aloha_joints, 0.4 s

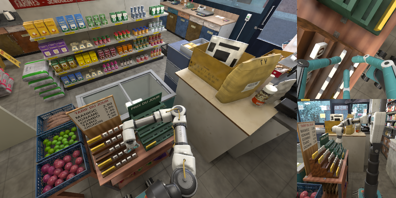R joints 84 43 -101 114 -107 77 75, 424 -106 139, 11 0 -99, -99 1 -11, 28, tips 0 -21 200, 18 10 200, -18 10 200. Torso joints 464. Base. Camera 45 -49 1186, 56 -33 -76, -51 -86 0
[1.468, 0.751, -1.762, 1.995, -1.862, 1.338, 1.302, 0.16, 0.000, -0.021, 0.200, 0.018, 0.010, 0.200, -0.018, 0.010, 0.200, 0.464, 0.000, 0.000, 0.000]

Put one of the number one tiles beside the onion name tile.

[1.412, 0.589, -1.780, 1.887, -1.931, 1.308, 1.379, 0.16, 0.000, -0.021, 0.200, 0.018, 0.011, 0.199, -0.018, 0.011, 0.199, 0.464, 0.000, 0.000, 0.000]
